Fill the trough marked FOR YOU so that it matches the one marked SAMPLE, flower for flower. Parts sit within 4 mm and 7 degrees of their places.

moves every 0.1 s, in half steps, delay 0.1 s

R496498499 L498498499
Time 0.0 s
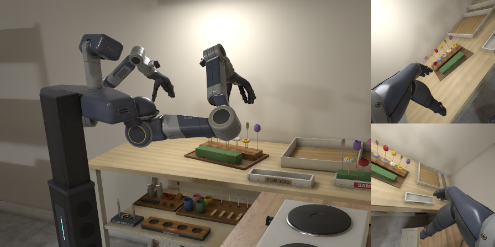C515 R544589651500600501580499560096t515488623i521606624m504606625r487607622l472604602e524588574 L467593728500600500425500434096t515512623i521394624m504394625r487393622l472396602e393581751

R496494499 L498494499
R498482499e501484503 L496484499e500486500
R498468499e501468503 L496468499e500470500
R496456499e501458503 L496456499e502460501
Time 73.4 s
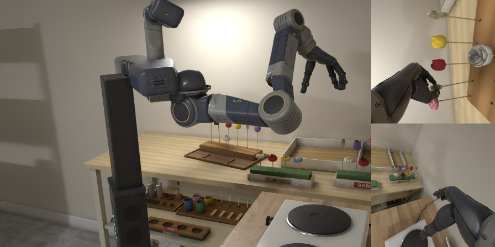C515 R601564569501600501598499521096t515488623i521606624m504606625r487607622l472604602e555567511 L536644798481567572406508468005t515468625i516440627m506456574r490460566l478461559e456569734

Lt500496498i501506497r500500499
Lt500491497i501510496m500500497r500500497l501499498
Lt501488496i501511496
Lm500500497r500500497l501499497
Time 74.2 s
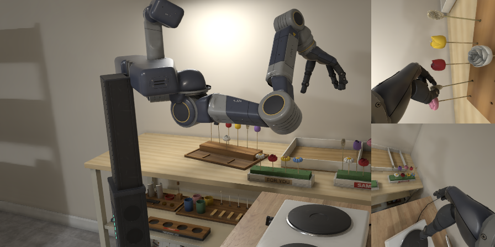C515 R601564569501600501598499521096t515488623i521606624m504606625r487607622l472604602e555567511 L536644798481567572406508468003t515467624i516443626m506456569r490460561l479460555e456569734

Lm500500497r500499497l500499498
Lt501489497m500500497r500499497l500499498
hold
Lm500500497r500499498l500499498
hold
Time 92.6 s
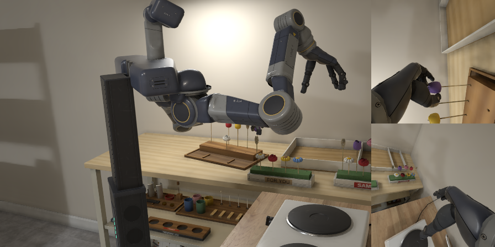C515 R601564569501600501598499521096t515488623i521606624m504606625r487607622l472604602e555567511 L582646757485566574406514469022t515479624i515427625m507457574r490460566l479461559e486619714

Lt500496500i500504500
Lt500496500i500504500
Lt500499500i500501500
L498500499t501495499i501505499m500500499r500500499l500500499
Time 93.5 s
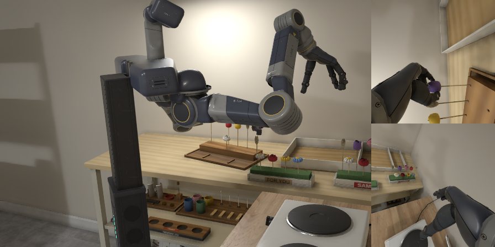C515 R601564569501600501598499521096t515488623i521606624m504606625r487607622l472604602e555567511 L582647757485566574406514469015t515474624i515431625m507457571r490460562l479460556e486619714

Lm500500497r500500497l500499498
Lm500500497r500500497l500500498
hold
Lm500500497r500499498l500499498
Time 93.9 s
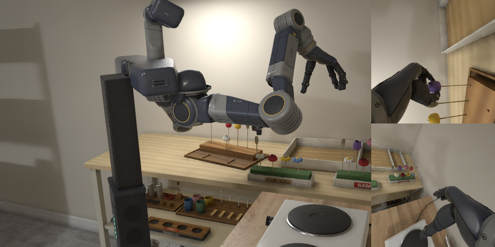C515 R601564569501600501598499521096t515488623i521606624m504606625r487607622l472604602e555567511 L582647757485566574406514469015t515474624i515431625m507456567r491460559l479460554e486619714

L497496501501500498500
L492488499502500494500
L487476496502500492500m500499498r499499499l500499498
L489460496502500494500
L496450494e502484513
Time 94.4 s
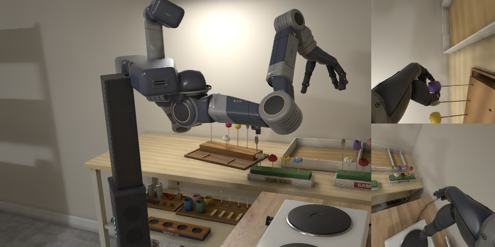C515 R601564569501600501598499521096t515488623i521606624m504606625r487607622l472604602e555567511 L581644757487566574407517469015t515474624i515431625m507456564r490459557l479459552e484620714

L500456481501504498500r500499499e505484512
L503468459500508500500
L504484428500516500500
L507492399500522500500
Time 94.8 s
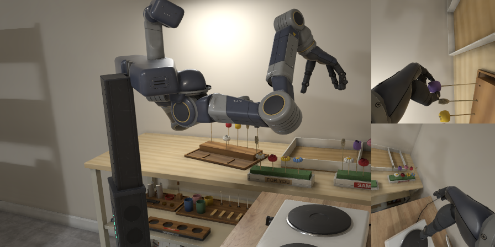C515 R601564569501600501598499521096t515488623i521606624m504606625r487607622l472604602e555567511 L581635752491566575406518472016t515474624i515431625m507455563r490458556l478458551e484618716

L509494387500524500500e502514488
L510496384500526500500e507510490
L510496384500526500500e513510487
L508496385500524500500e518508485
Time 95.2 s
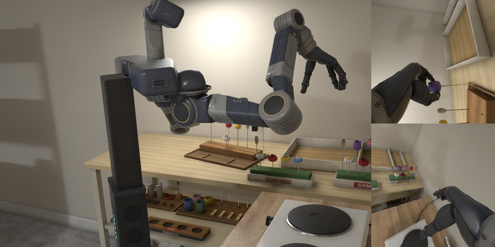C515 R601564569501600501598499521096t515488623i521606624m504606625r487607622l472604602e555567511 L584634728505566575402519490016t515474624i515431625m507455563r490458556l478458550e484621713

L505498386500524500500e520508483
L500498389499522502500e523510482
L487500397499516502500e522512478
L476502412500508500500e516514478
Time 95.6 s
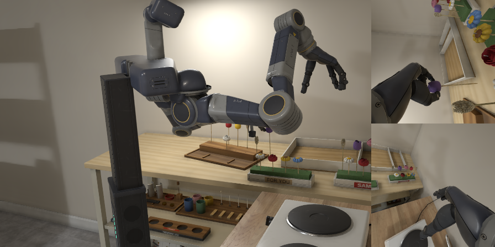C515 R601564569501600501598499521096t515488623i521606624m504606625r487607622l472604602e555567511 L586633703518566573402518508016t515474624i515431625m507455563r490458556l478458550e488623709

L474502437e512512481
L479502460
L489502482
L496500494
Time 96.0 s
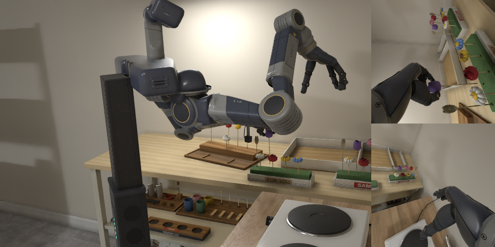C515 R601564569501600501598499521096t515488623i521606624m504606625r487607622l472604602e555567511 L582634687521565573402518512016t515474624i515431625m507455563r490458556l478458550e490626705

hold
hold
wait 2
L493508502
L491516503
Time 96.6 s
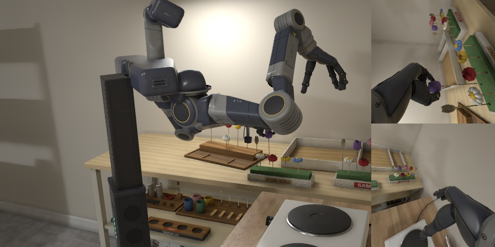C515 R601564569501600501598499521096t515488623i521606624m504606625r487607622l472604602e555567511 L581634687521566573402518512016t515474624i515431625m507455563r490458556l478458550e491626704

L493516502498502499500
L496514501
L497510501500500500500
hold
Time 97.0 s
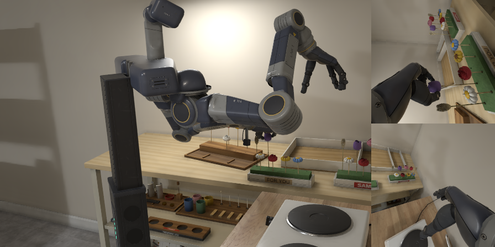C515 R601564569501600501598499521096t515488623i521606624m504606625r487607622l472604602e555567511 L580638687522566572402518512016t515474624i515431625m507455563r490458556l478458550e487628704

hold
hold
L502508501t499489498r500499500
L508516502
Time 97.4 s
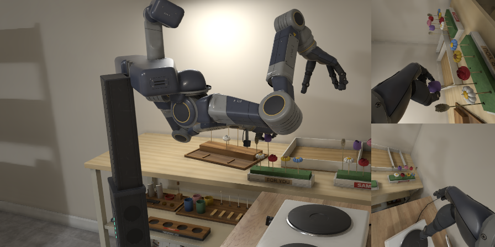C515 R601564569501600501598499521096t515488623i521606624m504606625r487607622l472604602e555567511 L581638687521566572402518512016t515474624i515431625m507455563r490458556l478458550e487628704

L506522502
L500524500500500500500t501491498i502508498
L497520501t501497499i501503499
L497512501t501501500i500499500
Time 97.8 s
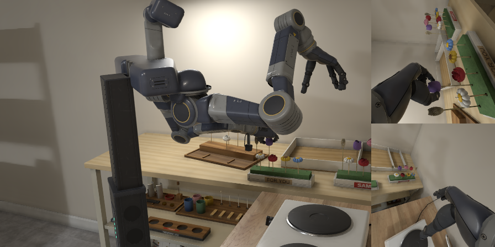C515 R601564569501600501598499521096t515488623i521606624m504606625r487607622l472604602e555567511 L582644687521566572402518512016t514474624i515431625m507455563r490457556l478458550e487629703

Lt500502500i499498500
L496502501t501503500i500497500
Lt501504500i500496500
Lt501506500i500495500m500501505r500502503l500502504
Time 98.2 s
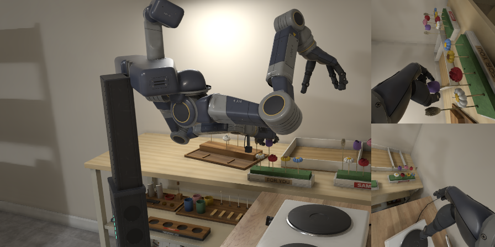C515 R601564569501600501598499521096t515488623i521606624m504606625r487607622l472604602e555567511 L582645687521566572402518512020t514477624i515428625m507455563r490457556l478458550e486630702

Li500497500m500502507r500501503l500501503
Lm500502507r500502506l501502506
Lm499500506l500501503
L496490494m499499505
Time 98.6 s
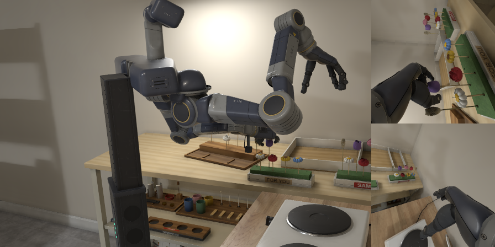C515 R601564569501600501598499521096t515488623i521606624m504606625r487607622l472604602e555567511 L582645687521566572402518512026t515482624i515425625m507458570r490459561l479460555e486630702

L493472481r500500502l500500502
L490456472r500500502e532488500
L485450470r500500502
L477452493499498502500t500504500i500496500r500500502l500500502
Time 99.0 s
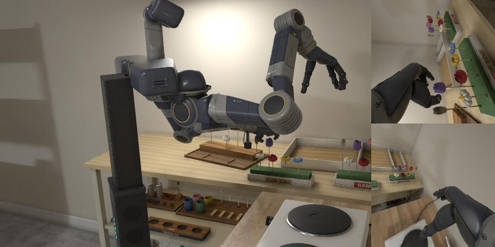C515 R601564569501600501598499521096t515488623i521606624m504606625r487607622l472604602e555567511 L581638683521566572402518512027t515482624i515424625m506457574r490459564l478460558e489628702

L466460533501494503500
L456468572502492501500
L447472592500492500500l501500501e432494535
L443472599500490500500e426490535
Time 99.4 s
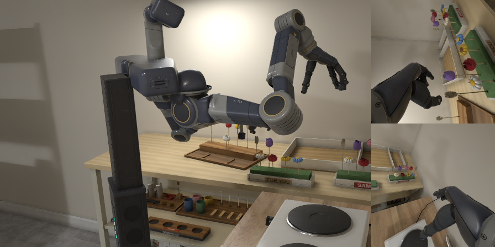C515 R601564569500600501598499521096t515488623i521606624m504606625r487607622l472604602e555567511 L573630692518566573402517508032t515486624i515421625m506457574r490459566l478461559e486628705

L444474602500490500500e424490526
L444480602499490502500e420490518
L444486602501490503500e420488514
L444492602502490501500e420488508
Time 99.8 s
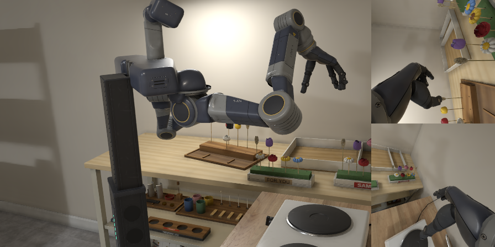C515 R601564569501600501598499521096t515488623i521606624m504606625r487607622l472604602e555567511 L560625715512566574401517501033t515486624i515420625m506457574r490459566l479461560e468625711

L444496602500490500500e422486502
L442498603499490502500
L442498603501490503500
L443498604502490501500
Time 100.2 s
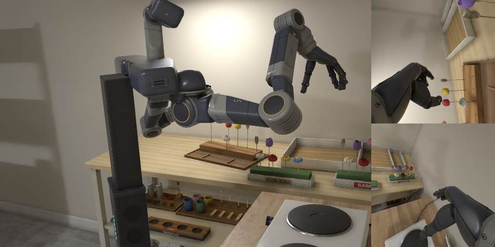C515 R601564569501600501598499521096t515488623i521606624m504606625r487607622l472604602e555567511 L548624738505566575401515493033t515486624i515420625m506456574r490459566l479461560e450622712

L444498602500490500500e446476499
L444500602500490500500e453470502
L443500604500490500500e460472502
L442500603502490501500e467472504
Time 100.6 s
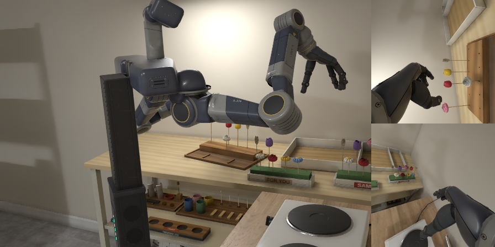C515 R601564569501600501598499521096t515488623i521606624m504606625r487607622l472604602e555567511 L535624762499566576402515486033t515486624i515420625m506456574r490459566l479461560e437617711

L442498601502490501500
L453504598500492500500
L469518595500492500500
L486530588
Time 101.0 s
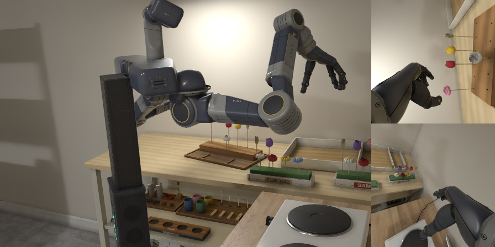C515 R601564569501600501598499521096t515488623i521606624m504606625r487607622l472604602e555567511 L524625785493566575403514479033t515486624i515420625m506456574r490459566l479461560e431611713

L507542576502498501500
L519542559
L519534538
L513520519
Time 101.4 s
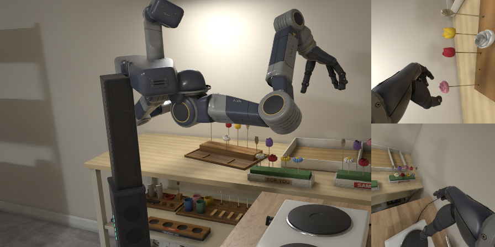C515 R601564570501600501598499521096t515488623i521606624m504606625r487607622l472604602e555567511 L526634801491565575404514477033t515486624i515420625m506456574r490459566l479461560e437609717

hold
hold
hold
hold
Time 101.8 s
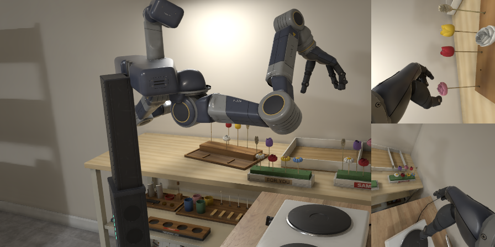C515 R601564569501600501598499521096t515488623i521606624m504606625r487607622l472604602e555567511 L527636802492565576404514477033t515486624i515420625m506456574r490459566l479461560e440609718

hold
hold
L501500498
hold
hold
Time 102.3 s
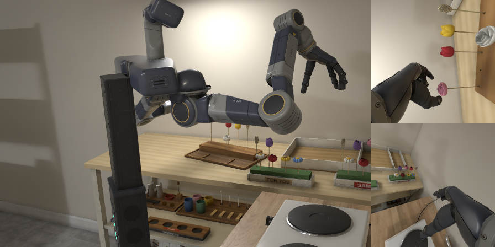C515 R601564569501600501598499521096t515488623i521606624m504606625r487607622l472604602e555567511 L527636802492565576404514477033t515486624i515420625m506456574r490459566l479461560e440610718

hold
L494508504e501494504
L492518512
L491518514
L494516511
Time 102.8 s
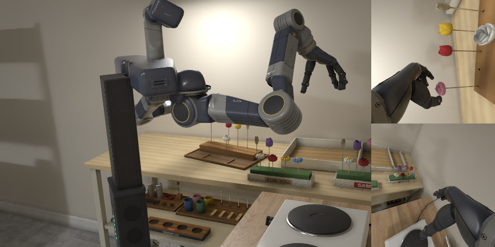C515 R601564569501600501598499521096t515488623i521606624m504606625r487607622l472604602e555567511 L526638804492565576404514477033t515486624i515420625m506456574r490459566l479461560e440609718

L495514509
L498512508
hold
hold
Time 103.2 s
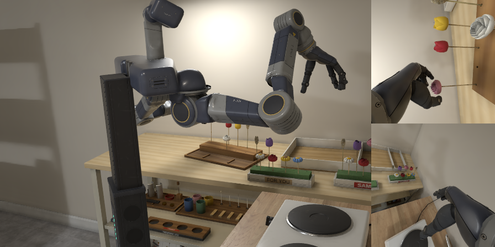C515 R601564569501600501598499521096t515488623i521606624m504606625r487607622l472604602e555567511 L526642806491565576404514477033t515486624i515420625m506456574r490459566l479461560e441609719

hold
Lt500495500i500505500
L498500499
Lt500495500
Lt500496500i500504500
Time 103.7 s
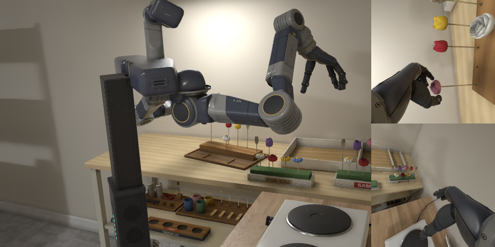C515 R601564569501600501598499521096t515488623i521606624m504606625r487607622l472604602e555567511 L526642807492565576404514477028t515483624i515424625m506457574r490459566l479461560e441609719

Lt500496500i500504500
Lt500496500
Lt500496500i500504500
Lt500497500i500503500l500500499
Lt501494499i501507499m500500498r500500498l500500498
Lt501489498i501511498m500500497r500500497l500500497
hold
